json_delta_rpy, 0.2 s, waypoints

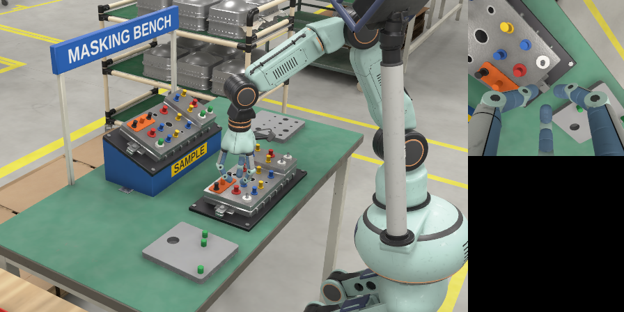R 309 322 135, 0 -1 -100, -26 97 -1, 25, tips 0 -21 147, 18 10 146, -18 10 146. Base. Camera -379 1573 949, 43 -77 -46, -86 -51 4

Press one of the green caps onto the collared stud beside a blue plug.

{"arm": {"position": {"x": 4.8, "y": 55.6, "z": -4.0}, "rotation": {"roll": 0.8, "pitch": 0.5, "yaw": -3.1}, "thumb": {"thumb_x": 0.0, "thumb_y": -0.2, "thumb_z": 0.1}, "index": {"index_x": 0.4, "index_y": 0.1, "index_z": 0.1}, "middle": {"middle_x": -0.4, "middle_y": 0.1, "middle_z": 0.1}}, "base": {"forward": 0.2, "left": 0.0, "turn_left": 0.0}}
